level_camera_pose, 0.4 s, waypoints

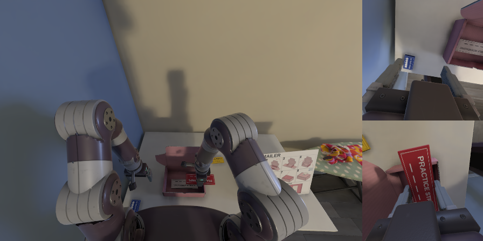R 101 722 287, 1 100 1, -4 1 -100, 54. L -212 680 273, 0 100 0, 100 0 -2, 94. Base. Camera 1651, 0 69 73, 100 0 0
R525681322501600501496501400054 L447670318500600500600500498094 B500500500

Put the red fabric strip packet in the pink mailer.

R505694327500600500498500400048
